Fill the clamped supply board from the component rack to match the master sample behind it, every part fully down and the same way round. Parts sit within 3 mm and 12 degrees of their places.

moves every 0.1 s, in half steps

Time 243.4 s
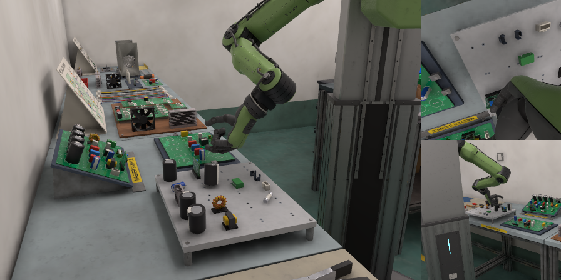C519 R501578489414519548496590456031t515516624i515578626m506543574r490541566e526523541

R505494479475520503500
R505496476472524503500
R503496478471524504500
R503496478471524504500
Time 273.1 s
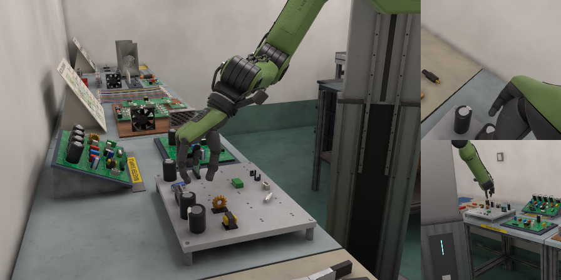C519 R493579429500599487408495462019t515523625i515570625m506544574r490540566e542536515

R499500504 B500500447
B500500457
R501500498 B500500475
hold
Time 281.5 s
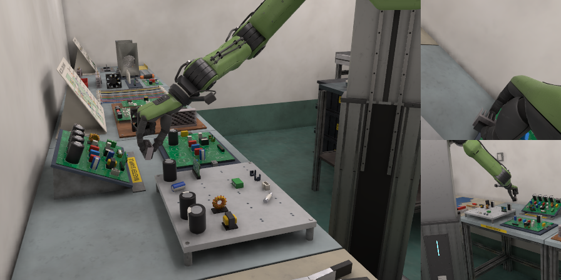C519 R462581479475597500414477454005t516533624i516562625m507545563r490543556e532522553

R496508576511488505500
R497512577509490504500
R502516578509490501500
R505516577508490498500
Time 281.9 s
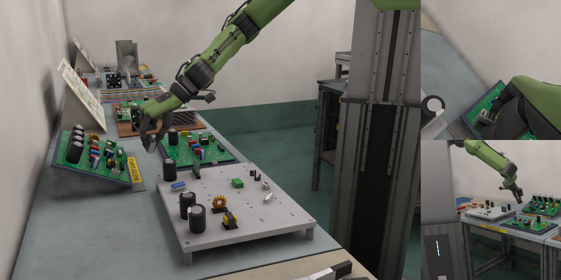C519 R461583495472596505419479446005t516533624i516562625m507545563r490543556e529513566

R506516578509490497500
R506518583509492494500
R504522586508494491500
R500520588508498491500
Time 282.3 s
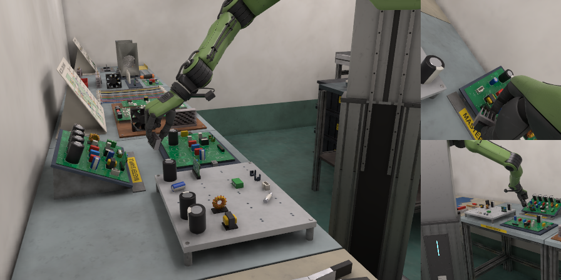C519 R462587512475596509421485440005t516533624i516562625m507545563r490543556e526501574

R495518588507500490500
R488516588504504491500
R482512586504508491500
R478510581500510493500
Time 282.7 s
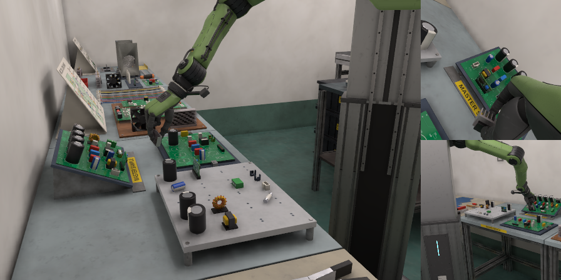C519 R460591531482598513419493441005t516533624i516562625m507545563r490543556e523493577

R477508576499512494500
R476508570498512496500
R476506566497512498500
R478506562497512498500
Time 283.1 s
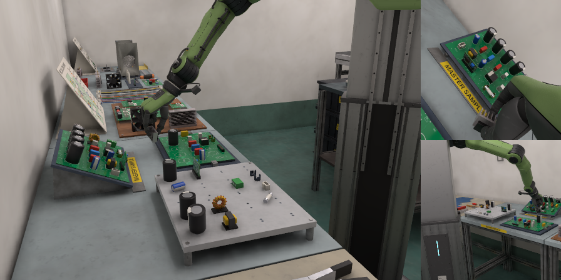C519 R455593546487598512415495448005t516533624i516562625m507545563r490543556e524492578

R479504558494514498500
R481504555494514498500
R484502554494514498500
R489500553492514497500
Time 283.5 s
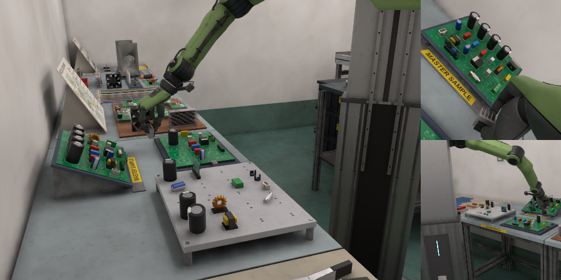C519 R451594557489599509410494457005t516533624i516562625m507545563r490543556e525494579

R493500551491514496500
R502502552489514495500
R510504554487514491500
R525506552484514487500
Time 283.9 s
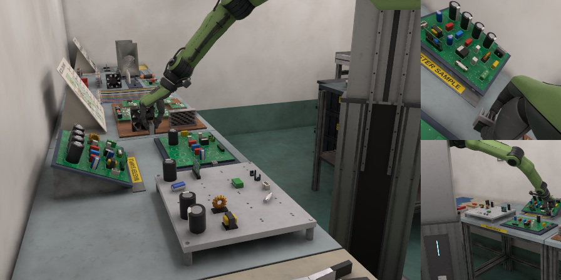C519 R451594568494600501406495467005t516533624i516562625m507545563r490543556e527495580

R536504547482510484500
R545500534484506480500
R548496522487502480500
R541496510492498483500
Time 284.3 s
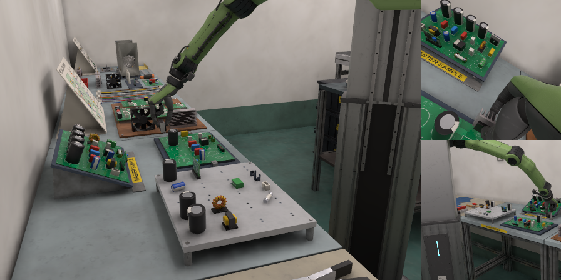C519 R460595575508599490404505472005t516533624i516562625m507545563r490543556e528493583

R528496504496498488500
R516498501
hold
hold
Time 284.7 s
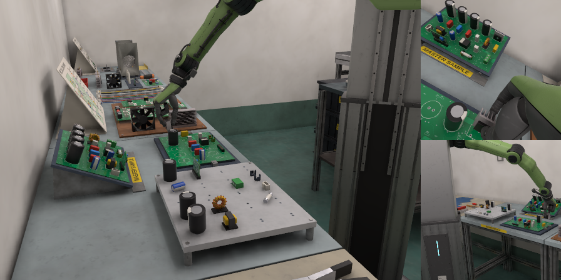C519 R464594576513598488405510471005t516533624i516562625m507545563r490543556e528491584

hold
R500504500499500502500
R502510501498500503500
R502518501498502506500
R502522501497502508500
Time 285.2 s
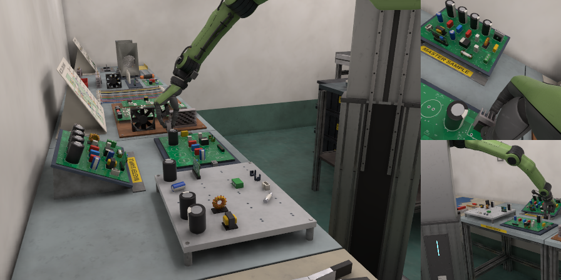C519 R464596576511599487404507471005t516533624i516562625m507545563r490543556e530494584

R503522502498502506500
R503520502498502506500
R502516501499502504500
R503510499501502503500
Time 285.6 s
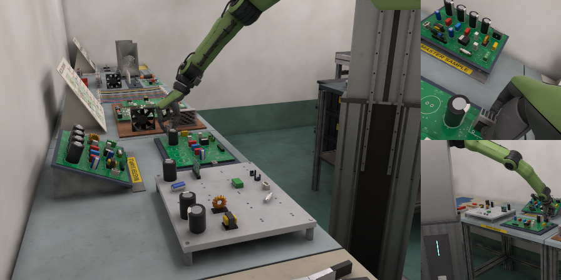C519 R465601576507599486404503473005t516533624i516562625m507545563r490543556e533500583

R500504500
hold
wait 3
R501500498
R501502498
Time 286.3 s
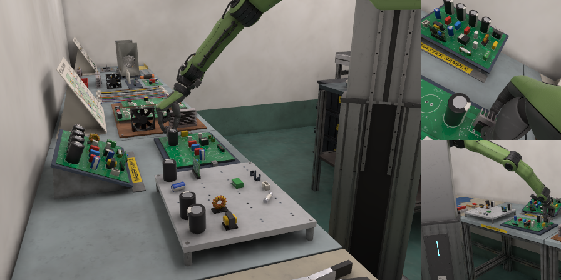C519 R465601576506599486404502473005t516533624i516562625m507545563r490543556e533501583

R501504498499502502500
R501504498
hold
R503502499
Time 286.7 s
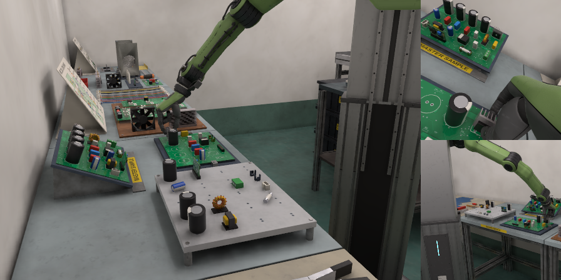C519 R465602576506599486404502474005t516533624i516562625m507545563r490543556e534502582

R503504499
hold
R500502500501500503500
R500500500500500500500
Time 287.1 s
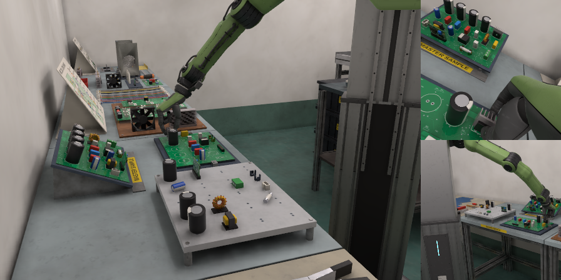C519 R465603576505599486404501474005t516533624i516562625m507545563r490543556e534502582

hold
hold
hold
hold
R500500500
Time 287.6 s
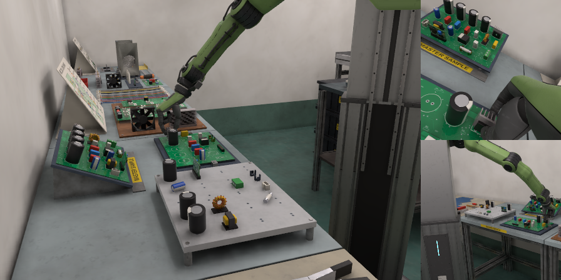C519 R465603576505599486403501474005t516533624i516562625m507545563r490543556e534502582

R497498501
hold
R499496502
R499498502502498501500
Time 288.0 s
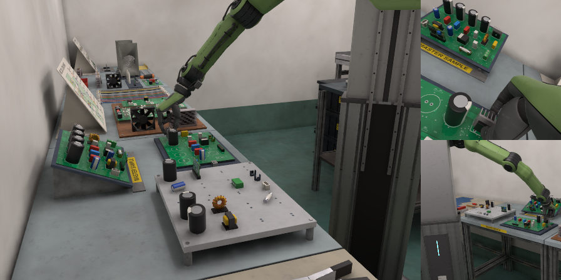C519 R465602576505599486403501474005t516533624i516562625m507545563r490543556e534502582

hold
hold
R502502501
hold
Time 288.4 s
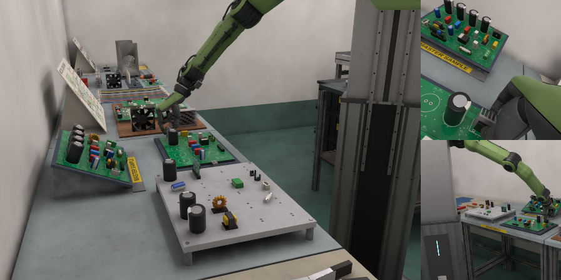C519 R465602576505599486404501473005t516533624i516562625m507545563r490543556e534502582

R500502500
R499502497502500501500
R501504498
R501506498499500502500
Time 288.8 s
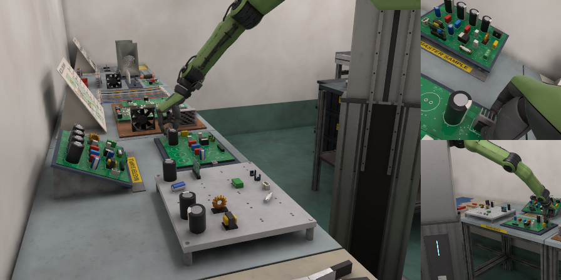C519 R465603576504599487404501473005t516533624i516562625m507545563r490543556e534503582

R501506498499500502500
hold
hold
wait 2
R500502500
